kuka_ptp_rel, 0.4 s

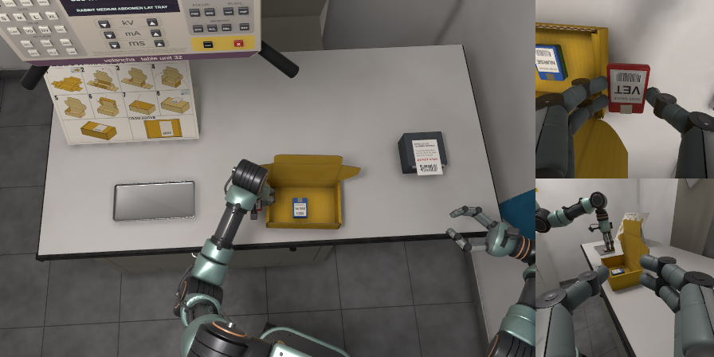R joints 40 16 34 99 -103 -14, 581 -170 1034, 0 100 0, 100 0 -1, 33, tips 0 -26 146, 12 24 147, -12 24 147. L joints 11 21 98 22 -104 -65, 483 347 907, 7 0 -100, -37 93 -3, 39, tips 0 31 145, 12 -26 146, -12 -25 146. Torso joints 811. Base. Camera 115 171 2234, 31 12 -94, 37 -93 1

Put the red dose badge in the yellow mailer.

R: PTP_REL {A1 -0.03, A2 0.00, A3 0.05, A4 0.01, A5 0.00, A6 0.02}
R: GRIP(32.8)
L: PTP_REL {A1 5.65, A2 -16.05, A3 -5.01, A4 -16.49, A5 -1.13, A6 -2.58}
L: GRIP(24.4)
